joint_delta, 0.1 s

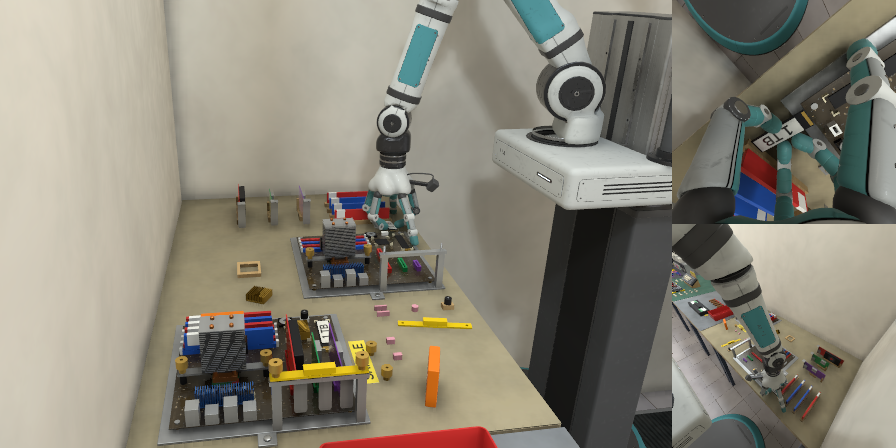R joints 18 28 135 5 18 -21, 400 -105 807, 0 3 -100, 100 -4 0, 19, tips 0 -18 134, 99 -32 140, 10 14 132, -10 15 134, -102 -33 138. Torso joints 673. Base. Camera 761 1122 1332, -17 -91 -38, -98 18 1

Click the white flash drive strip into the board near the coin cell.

R502490503503506497486t500504497i495501503m499497498r502497498l500499500 B500500500
